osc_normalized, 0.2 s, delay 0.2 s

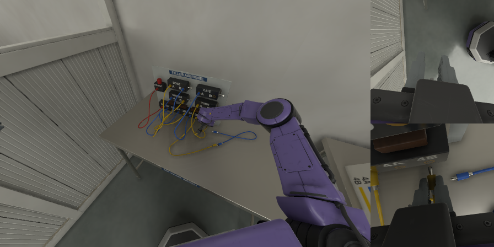R 680 -282 71, 42 -32 -85, -59 -81 0, 13. L 535 566 382, 19 -19 -96, -71 -71 0, 25. Base. Head -11 46. Camera 129 -16 691, 68 -13 -72, -19 -98 0

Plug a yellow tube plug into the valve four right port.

[0.013, -0.007, -0.002, -0.002, -0.013, 0.000, 1.00, 0.000, 0.000, 0.000, 0.000, 0.000, 0.000, 0.47, 0.000, 0.000, 0.000, 0.000, 0.000]
